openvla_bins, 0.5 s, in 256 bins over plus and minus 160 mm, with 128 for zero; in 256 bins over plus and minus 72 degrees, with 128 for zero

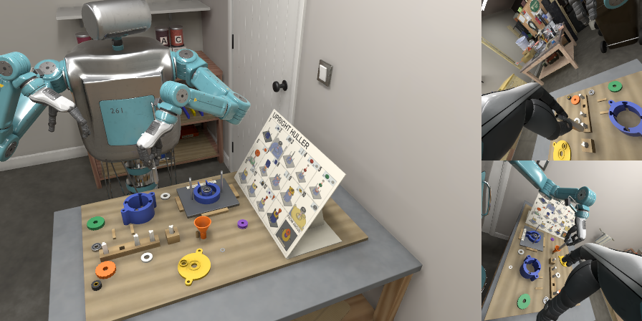R -517 -90 1068, -1 83 55, 98 12 -16, 96, tips 15 -12 123, 21 106 124, 4 106 125. L -265 11 1070, -1 83 55, 60 -44 67, 0, tips 15 -35 124, 16 -56 125, 6 -44 63. Base. Camera 881, 1 -83 -55

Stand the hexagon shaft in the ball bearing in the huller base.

128 128 128 128 128 128 255 128 128 128 128 128 128 128 128 128 191 75 175 127 135 133 0 128 128 128 128 128 128 128 128 128 128 128 128
